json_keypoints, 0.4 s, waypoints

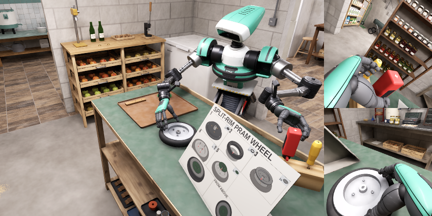R 727 -73 876, 10 63 -77, 99 0 13, 96, tips 15 -12 123, 21 106 124, 4 106 125, -13 107 122, -28 104 102. L 700 454 1015, 92 20 -33, 22 -98 1, 67, tips 15 -6 125, 21 -88 126, 4 -89 125, -12 -89 122, -27 -91 109. Base. Camera 1588 462 1523, -72 -50 -48, -57 82 0
{"right": {"points": [714.9, -148.0, 969.1, 669.8, -72.7, 868.8, 784.8, -72.6, 884.2], "thumb": [15.0, -12.1, 123.0], "index": [21.1, 105.7, 124.2], "middle": [4.0, 106.3, 125.3], "ring": [-12.5, 106.7, 121.6], "little": [-28.1, 104.4, 102.2]}, "left": {"points": [589.3, 429.8, 1055.1, 709.2, 411.6, 1015.2, 690.3, 496.8, 1014.7], "thumb": [14.8, -5.9, 124.6], "index": [21.1, -87.8, 125.7], "middle": [4.1, -88.6, 125.5], "ring": [-12.2, -89.2, 121.7], "little": [-27.4, -90.8, 108.6]}, "base": [0.0, 0.0, 0.000]}

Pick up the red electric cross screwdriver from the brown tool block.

{"right": {"points": [714.9, -148.2, 956.9, 669.8, -72.5, 856.9, 784.8, -72.8, 872.1], "thumb": [14.9, -12.0, 123.1]}, "left": {"points": [619.2, 435.9, 1043.0, 739.1, 417.7, 1003.2, 720.0, 503.0, 1002.7], "thumb": [14.9, -5.7, 124.6], "index": [21.1, -88.0, 125.7], "middle": [4.0, -88.1, 125.5], "ring": [-12.3, -88.8, 121.9], "little": [-28.0, -90.6, 108.4]}, "base": [0.1, 0.3, 0.000]}
